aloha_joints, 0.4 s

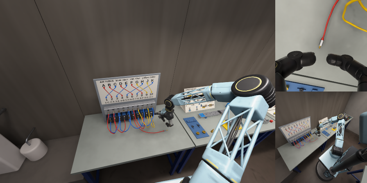R joints 58 56 55 114 -66 47 18, 640 -168 169, 4 0 -100, 95 31 4, 19, tips 0 -22 158, 30 124 157, 0 20 160, -30 125 157. Torso joints 686. Base. Head -9 36. Camera 27 190 1004, 80 -12 -58, -15 -99 0
[1.013, 0.969, 0.960, 1.994, -1.154, 0.812, 0.316, 0.12, 0.000, -0.022, 0.158, 0.030, 0.124, 0.157, 0.000, 0.020, 0.160, -0.030, 0.125, 0.157, 0.686, 0.000, 0.000, 0.000, -0.151, 0.621]

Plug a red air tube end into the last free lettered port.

[0.948, 1.048, 0.865, 1.898, -1.153, 0.799, 0.453, 0.12, 0.000, -0.022, 0.158, 0.030, 0.124, 0.157, 0.000, 0.020, 0.160, -0.030, 0.125, 0.157, 0.686, 0.000, 0.000, 0.000, -0.154, 0.622]
